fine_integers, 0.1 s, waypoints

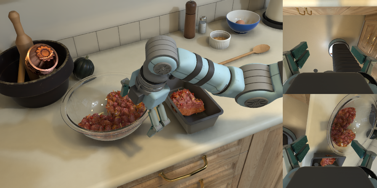R 482 -499 1073, 15 -33 -93, 28 -89 36, 120. L 552 212 1059, 0 0 -100, 0 -100 0, 120. Camera 642 3 1600, -24 -71 -66, -93 37 -6
48219,-49873,107302,27456,4304,1330,11995,55173,21163,105894,-31411,7,3,12000

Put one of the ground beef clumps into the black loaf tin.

48287,-49970,106788,27462,4300,1331,12000,55198,21184,105869,-31413,3,-1,11999
